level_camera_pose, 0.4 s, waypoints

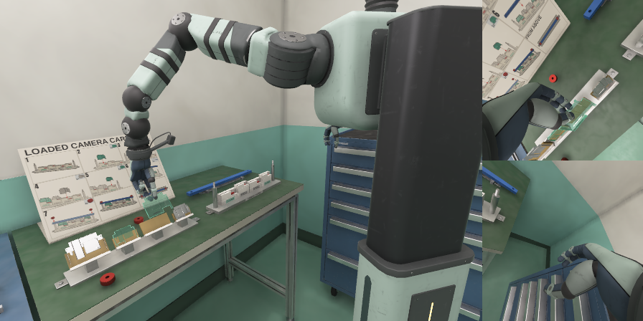R 383 210 1021, 0 100 0, -22 0 98, 46, tips 13 10 105, 20 69 105, 5 68 105, -8 34 56. L -262 265 642, 40 84 -37, 62 -55 -57, 1, tips 13 -32 104, 20 -46 105, 5 -45 105, -8 -35 50. Base. Camera 391, -1 25 97, 100 4 0
R596552505500600500478500598046t500500500i500500500m500500500r500500500 L434566410540584463562445443001t500500500i500500500m500500500r500500500 B500500500

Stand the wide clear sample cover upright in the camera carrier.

Rt500499500 L457559443519597482571474435000t500494498i499502499m500502498r500500501
